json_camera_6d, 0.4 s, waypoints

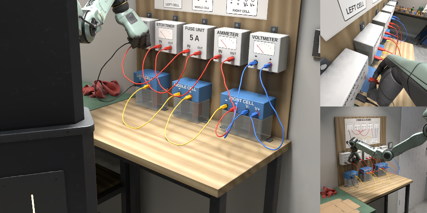R -86 -241 1706, -1 64 77, 70 56 -46, 1, tips 24 41 128, 25 67 131, 8 54 75, -14 52 67. Base. Camera 592, 0 -94 -33
{"arm": {"position": [-0.086, -0.241, 1.706], "rotation": [0.718, -0.531, 0.450, 0.696, 0.555, -0.455], "gripper": 0.001, "thumb": [0.024, 0.041, 0.128], "index": [0.025, 0.067, 0.131], "middle": [0.008, 0.054, 0.075], "ring": [-0.014, 0.052, 0.067]}, "base": [0.000, 0.000, 0.000]}

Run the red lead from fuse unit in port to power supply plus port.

{"arm": {"position": [-0.082, -0.242, 1.710], "rotation": [0.718, -0.531, 0.449, 0.696, 0.556, -0.455], "gripper": 0.000, "thumb": [0.025, 0.048, 0.125], "index": [0.026, 0.059, 0.126], "middle": [0.008, 0.054, 0.075], "ring": [-0.014, 0.052, 0.067]}, "base": [0.000, 0.000, 0.000]}
